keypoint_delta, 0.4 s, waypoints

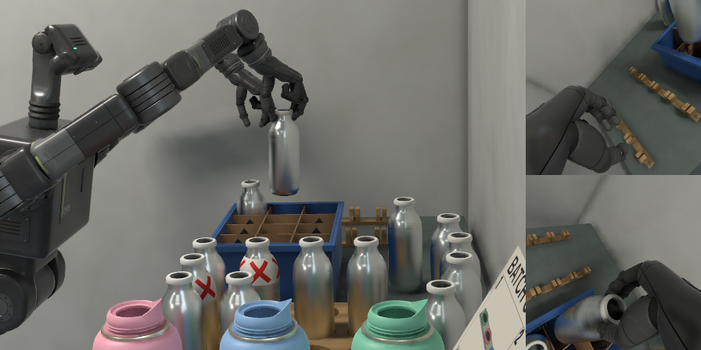R 33 274 1921, 0 100 0, 93 0 38, 30, tips 15 22 124, 24 67 125, 6 68 125, -10 43 56, -22 42 51. L -38 330 2213, 0 100 0, -92 0 39, 26, tips 15 -27 124, 21 -68 126, 4 -67 125, -9 -33 67, -20 -33 62. Base. Camera 1384, -1 21 98, 100 5 0

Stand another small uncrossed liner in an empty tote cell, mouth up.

R491594498520500507493498496t501515497i499494498m499493497r500500500l500500500 L500500500504501499496501502t501499499i500500500m500501499r499500501l500500500 B500500500
